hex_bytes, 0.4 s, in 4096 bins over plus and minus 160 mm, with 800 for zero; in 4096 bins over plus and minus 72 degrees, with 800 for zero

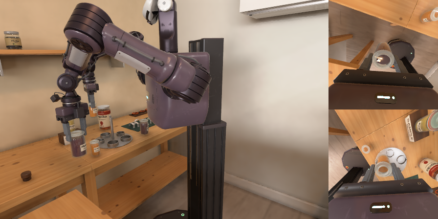R -407 239 1084, 0 100 0, -50 0 87, 47. L -353 283 741, 1 100 0, 49 0 87, 59. Base. Camera 494, -1 25 97, 100 3 0

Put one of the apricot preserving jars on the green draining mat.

8068037F8800800800A788EC8EB8167FB7F48278A9800800800
